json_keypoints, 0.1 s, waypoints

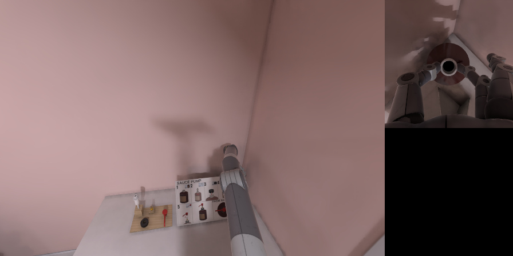R 888 -181 209, 28 -24 -93, -65 -76 0, 33, tips 0 -29 175, 30 94 176, 0 27 178, -30 95 176. Base. Camera 36 156 979, 92 0 -39, 0 -100 0
{"arm": {"points": [854.7, -152.8, 320.7, 904.9, -161.5, 208.9, 870.5, -201.3, 208.9], "thumb": [0.0, -29.4, 175.1], "index": [30.3, 94.5, 176.3], "middle": [0.0, 26.5, 177.7], "ring": [-30.3, 95.2, 175.9]}, "base": [0.0, 0.0, 0.000]}

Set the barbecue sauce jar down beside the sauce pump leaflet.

{"arm": {"points": [854.0, -152.7, 327.2, 899.6, -167.0, 215.4, 874.2, -195.8, 215.4], "thumb": [0.0, -0.5, 163.1], "index": [30.3, 94.1, 176.5], "middle": [0.0, -15.6, 156.7], "ring": [-30.3, 94.8, 176.1]}, "base": [-0.1, 0.0, 0.000]}
